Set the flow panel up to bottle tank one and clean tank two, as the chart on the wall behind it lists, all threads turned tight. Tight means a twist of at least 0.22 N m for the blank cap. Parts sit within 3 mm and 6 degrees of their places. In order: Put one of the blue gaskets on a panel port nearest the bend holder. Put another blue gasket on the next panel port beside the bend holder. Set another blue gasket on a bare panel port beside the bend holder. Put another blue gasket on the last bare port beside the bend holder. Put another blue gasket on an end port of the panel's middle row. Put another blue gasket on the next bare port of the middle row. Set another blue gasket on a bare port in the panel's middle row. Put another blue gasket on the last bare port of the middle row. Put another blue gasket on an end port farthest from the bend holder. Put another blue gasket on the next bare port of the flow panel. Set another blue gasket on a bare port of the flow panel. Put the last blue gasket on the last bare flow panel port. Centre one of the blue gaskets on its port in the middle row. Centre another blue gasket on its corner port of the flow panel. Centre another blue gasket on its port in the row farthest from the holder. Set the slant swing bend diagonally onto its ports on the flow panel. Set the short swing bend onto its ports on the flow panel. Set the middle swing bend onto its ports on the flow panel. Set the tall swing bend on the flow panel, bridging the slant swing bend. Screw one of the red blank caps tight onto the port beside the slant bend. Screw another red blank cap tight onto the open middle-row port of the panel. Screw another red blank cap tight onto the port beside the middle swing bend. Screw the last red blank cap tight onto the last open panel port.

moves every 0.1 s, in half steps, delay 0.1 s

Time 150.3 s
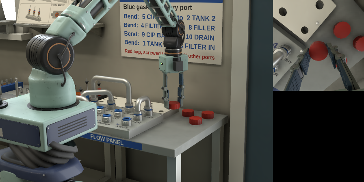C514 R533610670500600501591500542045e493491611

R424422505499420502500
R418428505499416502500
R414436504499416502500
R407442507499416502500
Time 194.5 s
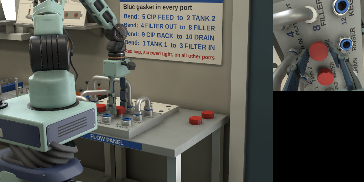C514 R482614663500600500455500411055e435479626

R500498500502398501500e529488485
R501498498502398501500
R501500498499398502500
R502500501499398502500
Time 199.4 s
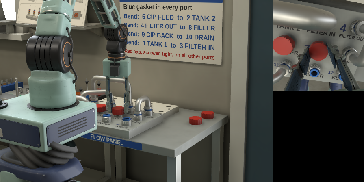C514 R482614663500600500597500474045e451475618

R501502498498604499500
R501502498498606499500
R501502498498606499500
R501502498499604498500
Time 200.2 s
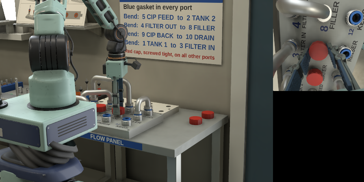C514 R482614663500600501471501404045e437479625

R500502500498606499500
R500502500498604499500
R500502500498604499500
R500502500498606499500
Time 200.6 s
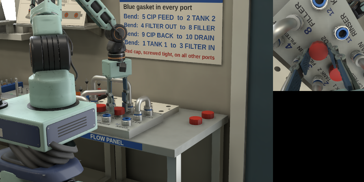C514 R482614663500600501411500454045e428483629

R500502500500604500500
R500502500500604500500
R500502500498606499500e461534521
R500502500498582499500
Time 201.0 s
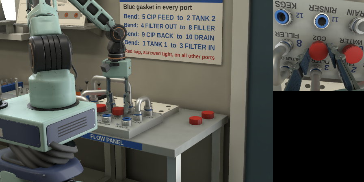C514 R482614663500600500408500540046e419490634

R500502500500542500500
R498502499500512500500
hold
hold
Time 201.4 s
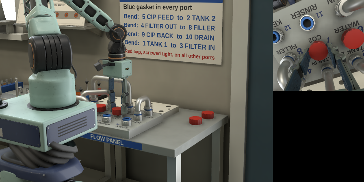C514 R482615663500600500423500564045e417492635

R498502499500500500510
hold
R500500500
hold
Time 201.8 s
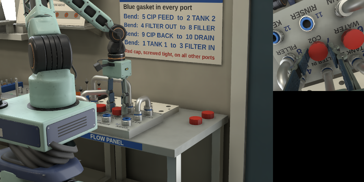C514 R481615663500600500423500564055e417492634

R500492500
R500480500
R504458499500494500500
R511434499500484500503
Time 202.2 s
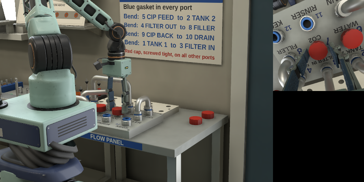C514 R481613663500600500423500564055e417491633

R525426498500462500500
R544436497500434500500
R563454498499416502500
R571472498499408502500e567482495
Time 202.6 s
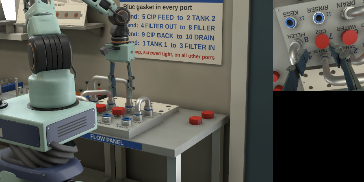C514 R487598662500600500408500538058e421482626

R575486497500406500500e568492501
R574496495500406500500
R576502495502406501500
R576510495502406501500
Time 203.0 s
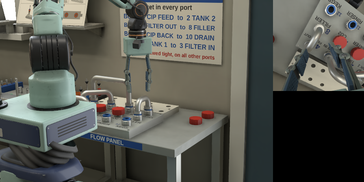C514 R503594661500600500405500468058e437480626

R578514496500404500500
R576518495500406500500
R573520497502406501500
R573522497502404499500
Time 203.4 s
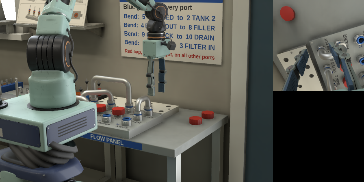C514 R522598660499600499457499410058e458483626

R571526496502406499500e566524501
R569528496502406501500
R569534496502406501500
R569536496502406501500
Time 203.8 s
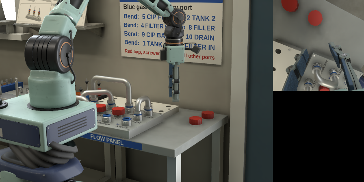C514 R536603659500600500519500402058e469487626

R565540497502412499500
R563548498502424499500
R550548497501446498500
R529538499501476498500
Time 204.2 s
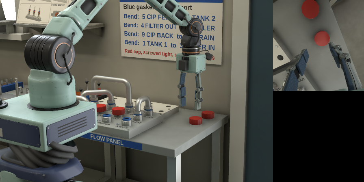C514 R552613658499600500578500437058e487498624

R510522501
R502510501
R498502499500500500500
R498500499
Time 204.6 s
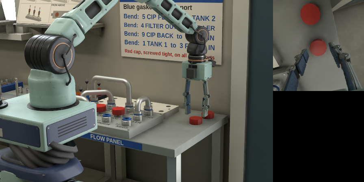C514 R555618658500600500582500442058e489500624

hold
R500508500
R500522500
R499530502
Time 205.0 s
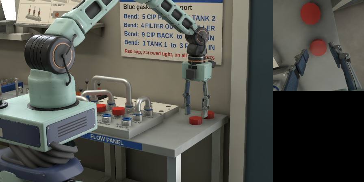C514 R555620658500600500582500442058e490501625

R499530502
R500522500
R500512500
R500504500500500500460
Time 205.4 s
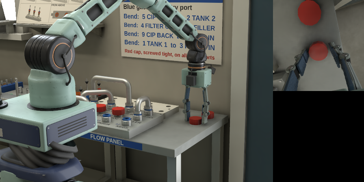C514 R555625658500600500582500442058e491503626

R500500500500500500460
R500500500500500500460
R500500500500500500460
R500500500500500500490
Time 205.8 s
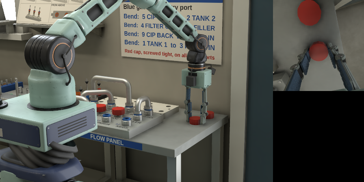C514 R555625658500600500582500442045e491504626

R500500500500500500490
R500492500500500500490
R498480499
R492458498500492500500
R482434497500476500500e473454485
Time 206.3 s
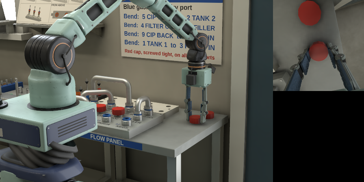C514 R555623658500600500582500442045e490502625

R466424497500454500500e465442476
R448426494500430500500e462434465
R436436491499414502500e464434457
R428446489499408502500e462438455
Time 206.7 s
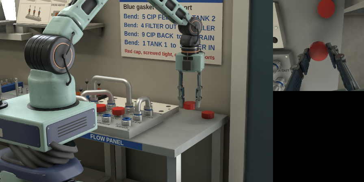C514 R545606657501600500598499481045e481486617

R423456488499406502500
R418464489499404502500
R418470489499406502500
R414476490499406502500
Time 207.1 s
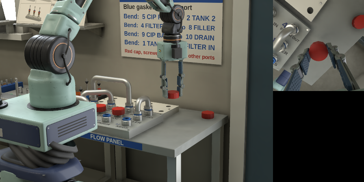C514 R530597655501600501590499544045e474477609

R412480489499406502500
R410486489499404502500
R410492487499406502500
R410498489500406500500
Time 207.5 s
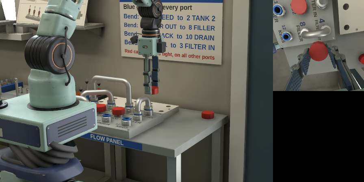C514 R508593652500600500530500595045e465467597

R410502489500406500500
R412508487499406502500
R414518488499404502500
R416528490499406502500
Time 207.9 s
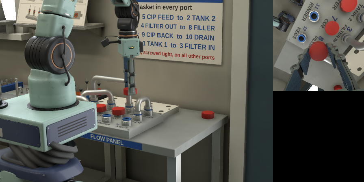C514 R489594650501600500459500591045e459464592

R424542490499416502500
R436558491499434502500
R456558495499456502500e509514536
R480544497
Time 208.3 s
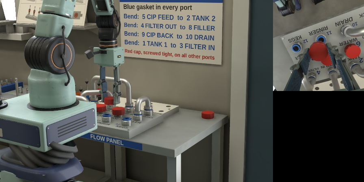C514 R473605648500600500416500554045e459466597

R494526498
hold
R502500501500500500500
hold
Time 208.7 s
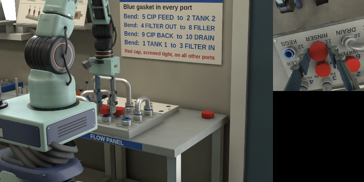C514 R472610648500600500414500551045e461467600

hold
R500508500
R500516500
R500518500
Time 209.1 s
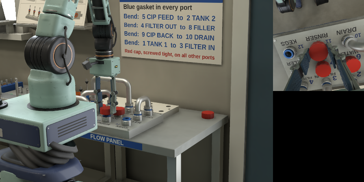C514 R472611648500600499414500551045e461468601

R500514500
R500508500
R502504501502508501500
R502504501500544500500
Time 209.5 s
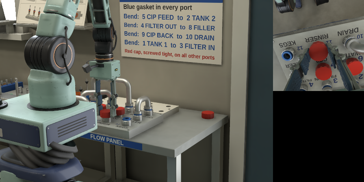C514 R472613648500600500414500551045e462468602

R502504501501584498500
R502504501501602498500
R502504501500608500500
R502504501501606498500
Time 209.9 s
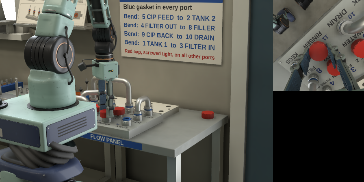C514 R472613648500600500459500591044e459468603

R502504501499608498500
R502504501498606499500
R502504501498606499500e469502515
R502504499498608499500
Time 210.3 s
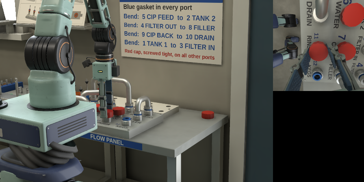C514 R472613648500600500538500593044e454468605

R502504499498606499500
R502504499498608499500
R502504499498608499500
R502504499498606499500
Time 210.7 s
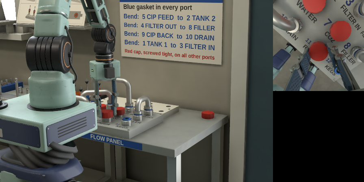C514 R472613648500600501596500528044e447468608

R502504499498608499500
R501504498498608499500e468508520
R501504498498606499500
R501504498498608501500
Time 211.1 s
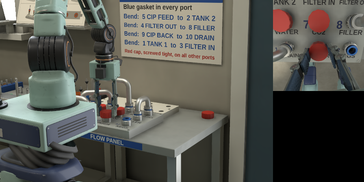C514 R472613648500600501591500460044e442469610

R501504498498608501500
R501504498498608499500
R501504498498606499500
R501504498498606499500e461516523
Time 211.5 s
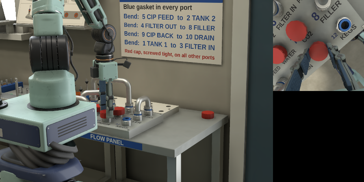C514 R472613648500600501535501406044e436471613

R501504498498608499500
R498504499498606499500
R498504499498606499500
R498504499498608499500
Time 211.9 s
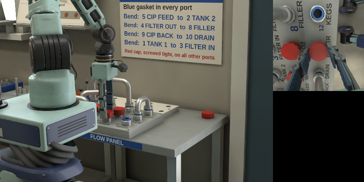C514 R472613648500600501448501415044e426474617

R500504500498606499500e454528525
R500504500498606499500
R500504500498606499500
R500504500498606501500
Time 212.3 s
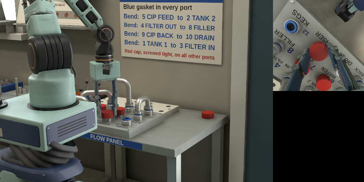C514 R472613648500600501402501478044e417479621

R499504502498606499500
R499504502498606499500e457540524
R499504502500600500500
R499504502500564500500
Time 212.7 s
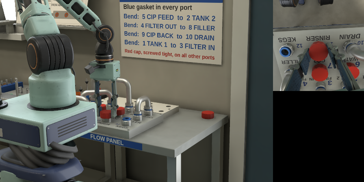C514 R471613648500600500415500553044e409486625

hold
R500504500500504500500
hold
R500504500500500500510
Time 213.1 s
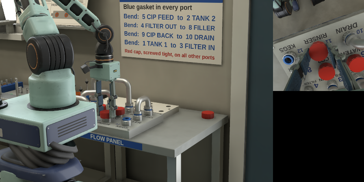C514 R471613648500600500421500561044e408487626

hold
hold
hold
R499500502500494500500
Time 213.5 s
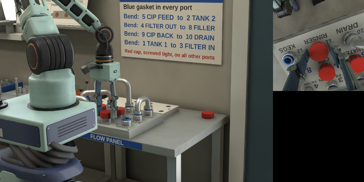C514 R472614648500600500421500561055e408487626

R499498502500458500500
R500498500500418500500e526476488
R501498498499398502500
R500498500499396502500
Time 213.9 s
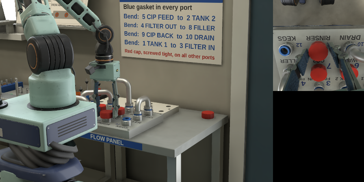C514 R472614648500600500403500524055e411484625

R500498500502396501500
R500500500502398501500
R500500500500398500500e535480484
R502500501500398500500
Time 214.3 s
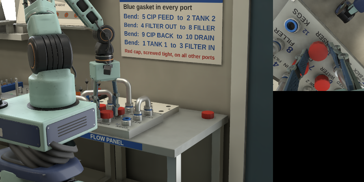C514 R472614648500600500415500448055e420478620

R500500500500398500500
R501500498499398502500
R500500500499398502500
R502498501500396500500e531488485
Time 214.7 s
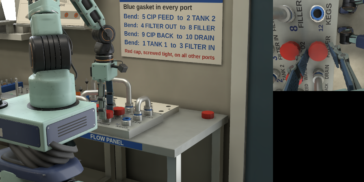C514 R472614648500600500476500403055e428474617

R500498500500398500500
R500500500499398502500
R501500498499398502500
R500500500501396502500
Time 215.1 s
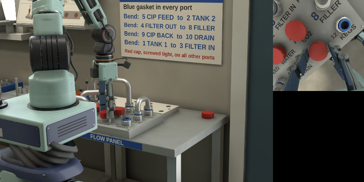C514 R472613648500600500560500420055e437470613

R500500500502398501500
R500500500500398500500e521496489
R500500500500398500500
R500500500499398502500
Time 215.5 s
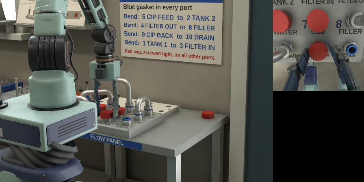C514 R472613648500600500597500477055e442469611

R500498500499398502500
R500498500500396500500
R500500500502396501500
R500502500500398500500
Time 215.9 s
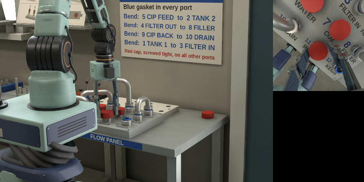C514 R472613648500600500580500561055e450468607

R500500500500398500500e518500494
R498500501499396502500
R500500500499398502500
R502500501502396501500
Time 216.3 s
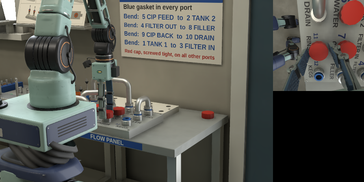C514 R472613648500600499514501599055e454468606

R500500500502396501500
R498500499500398500500
R498500499500398500500
R500500500500404500500e519502492
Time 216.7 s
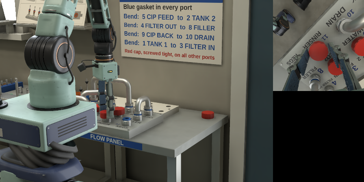C514 R472613648500600500447500585055e459468604

R500502500499428502500
R499502502499456502500
R500500500500480500500
hold
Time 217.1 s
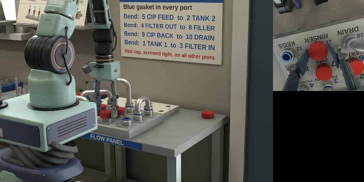C514 R472614648500600500414500551055e462469603

R500500500500500500500
R500500500500500500460
R500500500500500500460
R500500500500500500460
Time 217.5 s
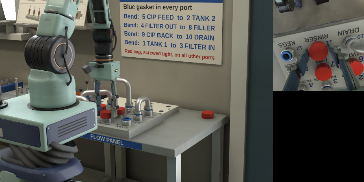C514 R472613648500600500414500551051e462469603

R500500500500500500460
R500500500500500500490
R500500500500500500490
R500500500500508500490
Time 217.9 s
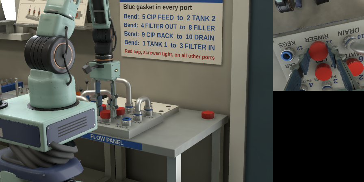C514 R472613648500600500414500550045e462469603

R500500500500546500500
R500500500500584500500
R500500500500600500500
R500500500500606500500
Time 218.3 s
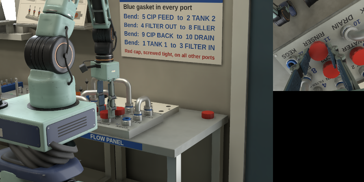C514 R472614648500600500451500587045e459468604

R500500500500606500500e468498512
R500500500500604500500
R500500500499604498500
R500500500499606498500
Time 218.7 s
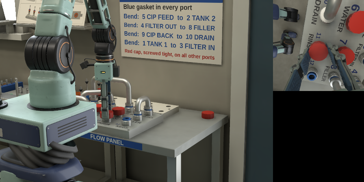C514 R472614648500600500519500598045e454468606

R500500500500604500500
R500500500500604500500
R500500500498606499500
R501500498498606499500
